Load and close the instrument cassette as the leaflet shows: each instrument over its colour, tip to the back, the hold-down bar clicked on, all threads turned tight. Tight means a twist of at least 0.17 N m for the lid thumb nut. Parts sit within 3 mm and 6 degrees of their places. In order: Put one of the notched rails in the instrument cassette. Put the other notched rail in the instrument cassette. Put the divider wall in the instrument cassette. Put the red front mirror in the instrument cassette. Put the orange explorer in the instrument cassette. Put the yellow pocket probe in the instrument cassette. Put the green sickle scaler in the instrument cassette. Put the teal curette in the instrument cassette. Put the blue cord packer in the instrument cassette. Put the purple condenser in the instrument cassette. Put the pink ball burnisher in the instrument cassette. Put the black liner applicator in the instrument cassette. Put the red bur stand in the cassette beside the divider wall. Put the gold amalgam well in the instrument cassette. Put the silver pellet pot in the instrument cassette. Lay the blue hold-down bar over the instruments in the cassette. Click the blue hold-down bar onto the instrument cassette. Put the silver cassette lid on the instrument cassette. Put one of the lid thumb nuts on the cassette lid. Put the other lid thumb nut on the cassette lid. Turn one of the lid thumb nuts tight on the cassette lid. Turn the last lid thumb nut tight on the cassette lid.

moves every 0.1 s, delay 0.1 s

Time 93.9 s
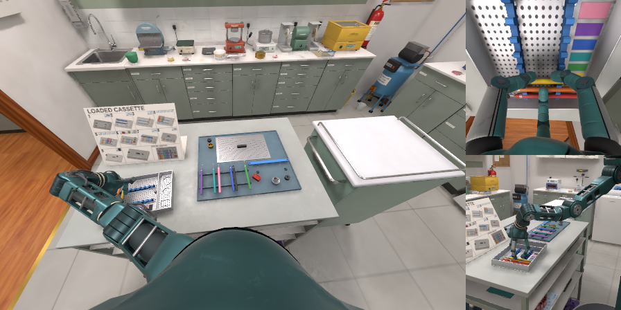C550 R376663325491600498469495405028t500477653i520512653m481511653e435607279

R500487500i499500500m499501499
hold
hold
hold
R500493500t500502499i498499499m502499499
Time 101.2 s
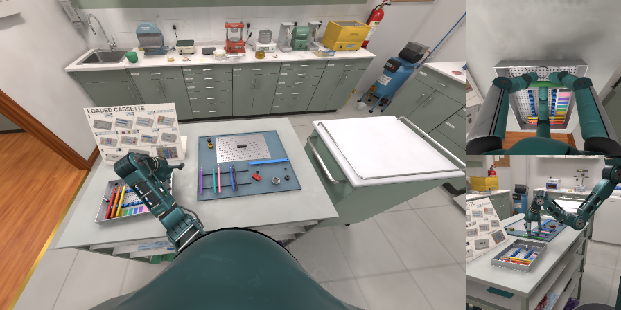C550 R419654334494600498467497406020t500480653i517510652m486508653e460630281

R437499486500499502500
R437501486
R439502487500499502500
R449502490
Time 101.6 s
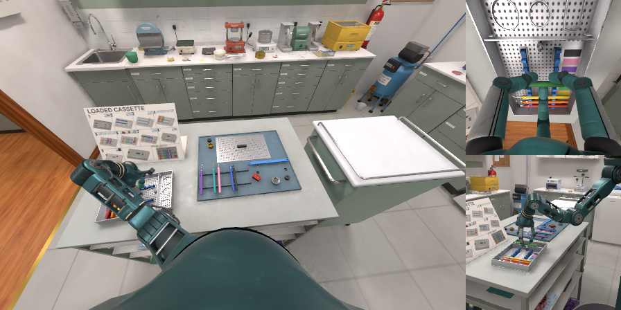C550 R392655328493600498468496405020t500480653i517510652m486508653e444618280

R462502492
R481501496
hold
R501499501
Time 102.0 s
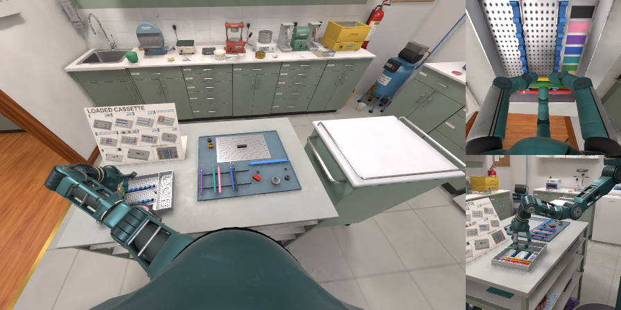C550 R381656325492600498469496405020t500480653i517510652m486508653e438610279

hold
hold
hold
R499507500
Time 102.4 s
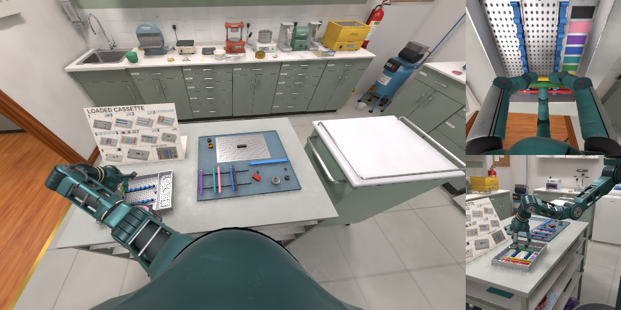C550 R381655326492600498469496405020t500480653i517510652m486508653e438610279

R499514501500500501500
R499517500
R500516500
R500513500
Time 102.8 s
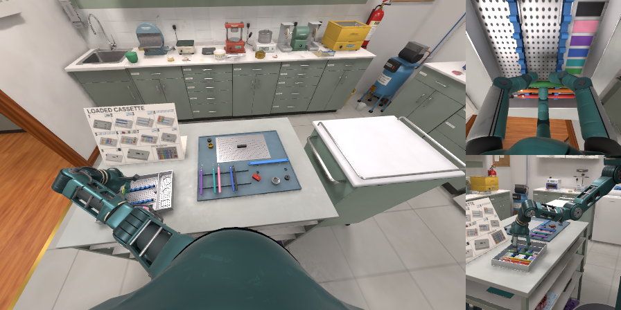C550 R381661326491600498469495405020t500480653i517510652m486508653e438611279

R500509500
R500505500
hold
hold
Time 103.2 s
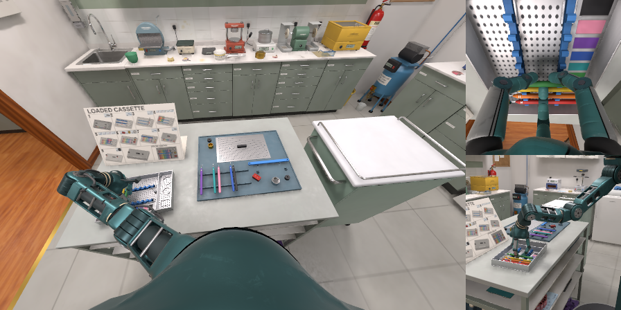C550 R381665326491600498469495405020t500480653i517510652m487508653e438612279

hold
Rm501500500
Rt500499500m499500500
Rt500498500i501501500m499501500
Rt500497500i502501500m498501500
Rt500497500i503502500m497502500
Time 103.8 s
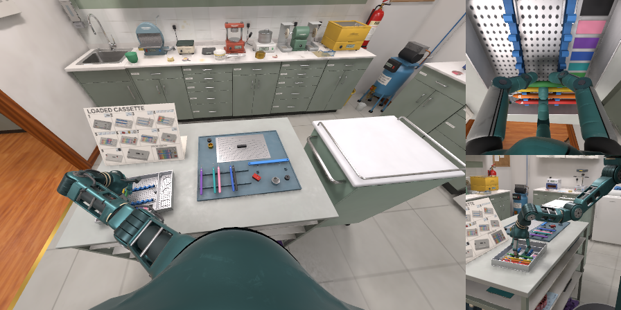C550 R381665326491600498469495405022t500478653i518510652m486508653e438612279

hold
Rm496502500
Rt500501500i500500501
R501500500t500501500i500500501m496502501
R502500500i500500501
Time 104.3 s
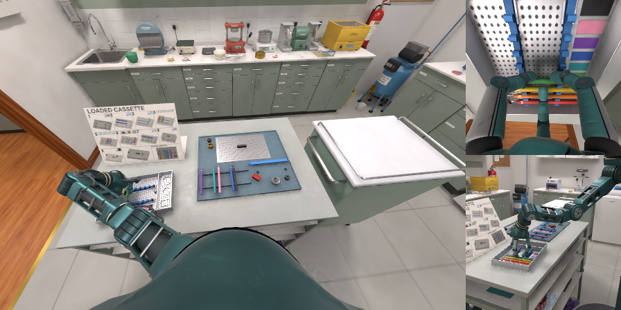C550 R381664326491600498469495405026t500477653i519511653m484509652e438612279

R502499500i500500499m497502502
R501497500i500500499
R500489500
R500483500
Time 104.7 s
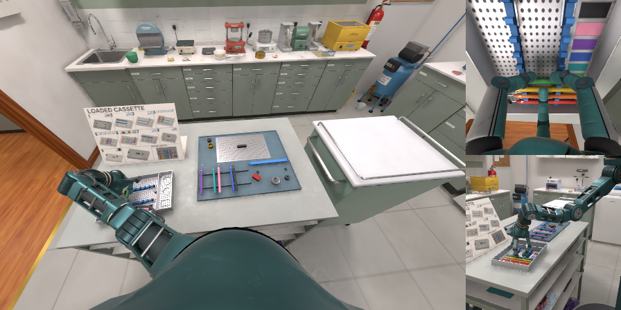C550 R381662326491600498469495405027t500477653i519511652m481511654e439612279

R500487500m499501499
hold
Rm500500499
hold
R500499500t500503500i498499501m503498500
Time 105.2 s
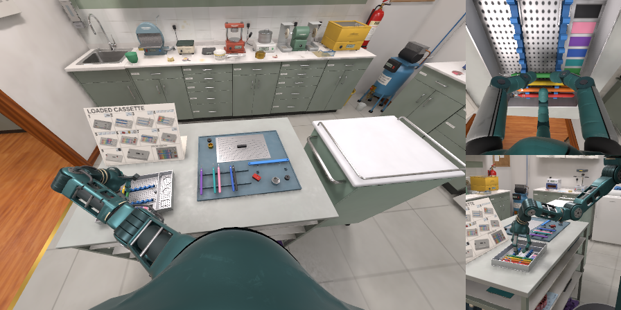C550 R381659326491600498469495405028t500477653i519511652m481511653e438612279

R500494500t500504499i497498499m504498498
R502489501t500507497i493496497m508495496
R509490507t500501500i499499500m501500500
R518495515499501499500
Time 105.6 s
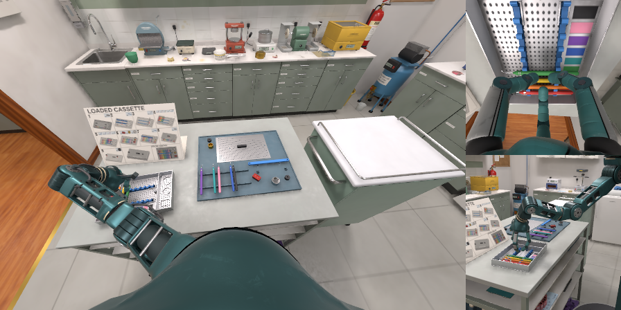C550 R382656326491600498469496405017t500483651i515509651m486508650e438611279

R531500524499502499500
R543502531499502500500
R550503532499502499500
R552503530
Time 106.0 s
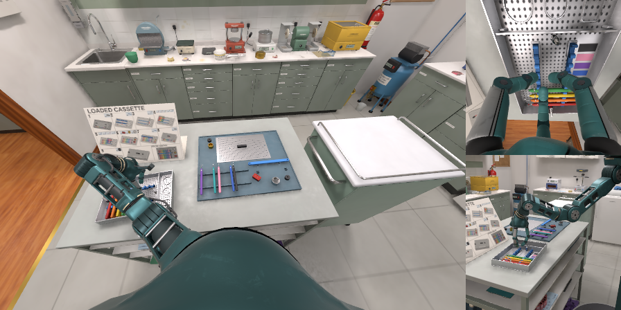C550 R397656337491600497466494406021t500481653i516509652m484509652e445616284

R553503526499501499500
R555502522500501499500
R556501519500501499500
R557501516500502498500
